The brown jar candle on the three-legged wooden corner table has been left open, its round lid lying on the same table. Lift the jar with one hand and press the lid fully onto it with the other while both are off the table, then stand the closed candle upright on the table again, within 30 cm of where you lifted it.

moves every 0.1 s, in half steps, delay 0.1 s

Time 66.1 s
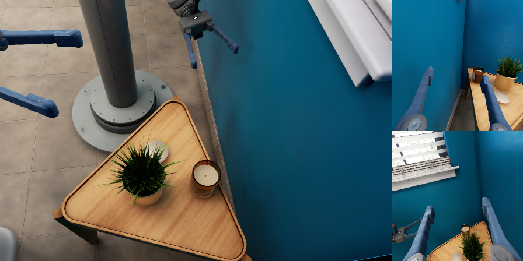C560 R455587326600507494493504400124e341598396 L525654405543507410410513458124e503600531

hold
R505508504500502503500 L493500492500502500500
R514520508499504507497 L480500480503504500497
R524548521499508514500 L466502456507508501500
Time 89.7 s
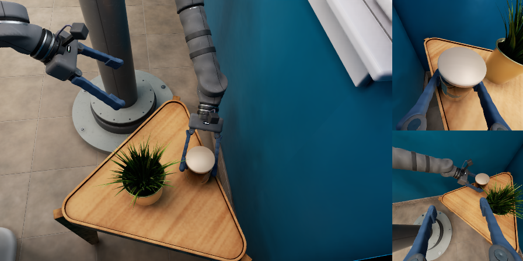C560 R461641365569572511515500401115e355610412 L515698331488554417401500514079e498609444

hold
hold
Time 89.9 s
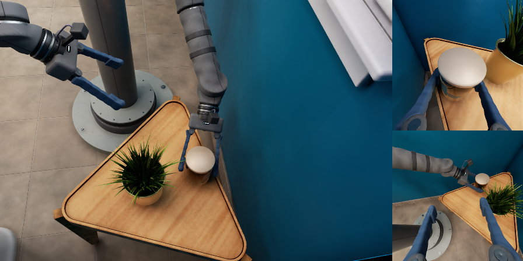C560 R461641365569572511515500401115e355610412 L515698331488554417401500514099e498609444

hold
hold
L501498506
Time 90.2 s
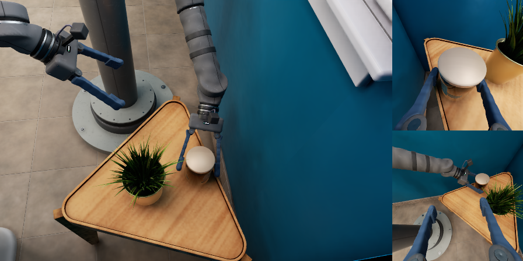C560 R461641365569572511515500401115e355610412 L515698331488554417401500514099e498609444

L502492514
L504482531500500500504
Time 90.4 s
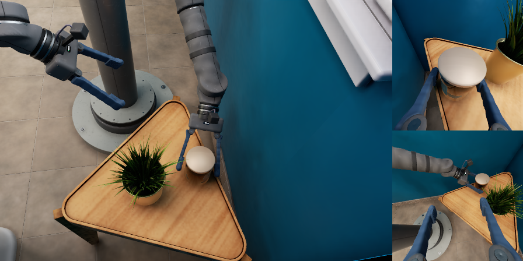C560 R461641365569572511515500401115e355610412 L515698331488554417401500514099e498609445

L508466555
L508452577500500500508
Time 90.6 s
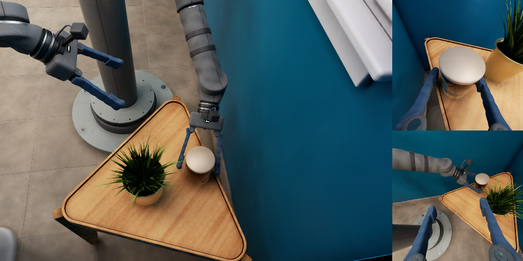C560 R461641365569572511515500401115e355610412 L515697334489555417401500514099e496612451

L508440593
L509436599
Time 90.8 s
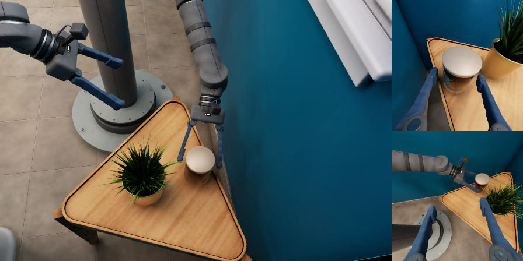C560 R461641365569572511515500401115e355610412 L516693340489555417401500514107e494615462

L509436596
L509444583497502500503
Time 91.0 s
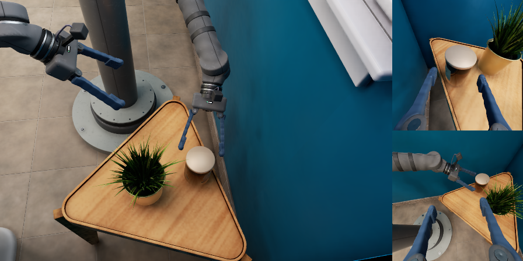C560 R461641365569572511515500401115e355610412 L517688348489555417401500514107e492616472

L508458565
L505472542
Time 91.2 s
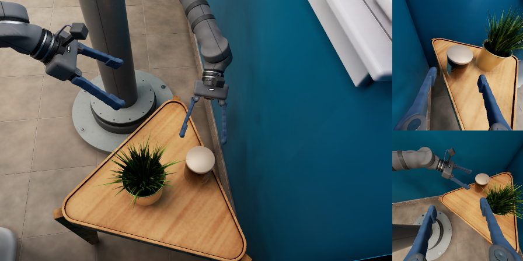C560 R461641365569572511515500401115e355610412 L518683355489555417401501514110e491616480

L503484522
hold
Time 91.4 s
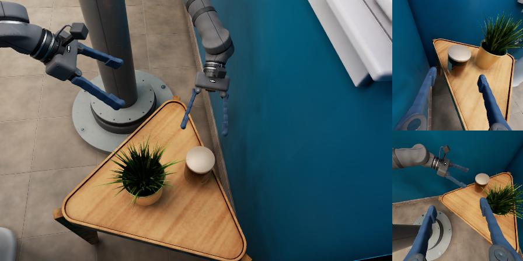C560 R461641365569572511515500401115e355610412 L518681358488554417401501514110e490616482

hold
hold
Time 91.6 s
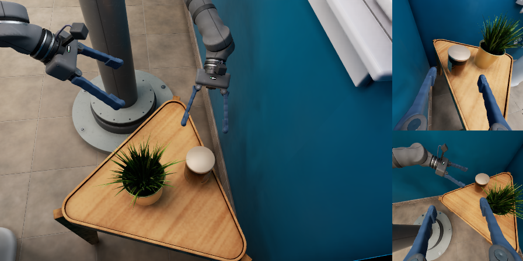C560 R461641365569572511515500401115e355610412 L518680359488554417401500514110e490616483

hold
hold
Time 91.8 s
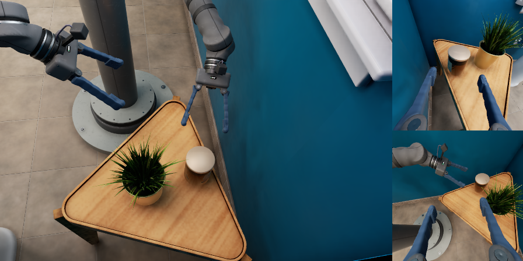C560 R461641365569572511515500401115e355610412 L518680359488554417401500514110e490616483

hold
hold
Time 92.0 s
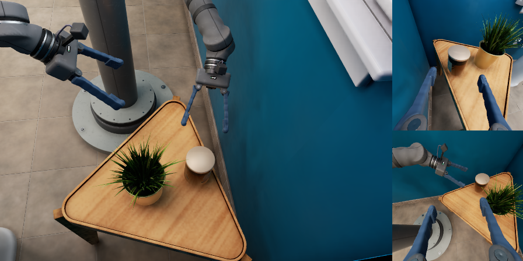C560 R461641365569572511515500401115e355610412 L518680359488554417401500515110e491616483

hold
hold
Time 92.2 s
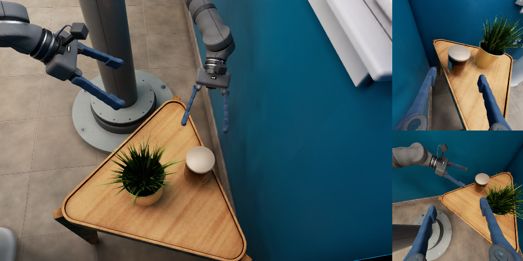C560 R461641365569572511515500401115e355610412 L518680359488554417401500515110e491616483

hold
hold
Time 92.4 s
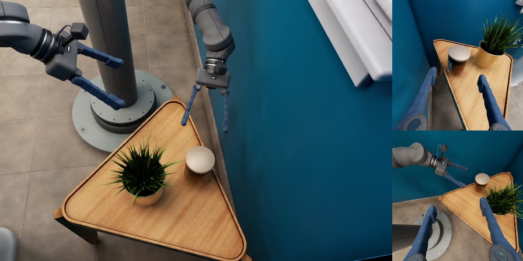C560 R461641365569572511515500401115e355610412 L518680359488554417401500515110e491616483

done
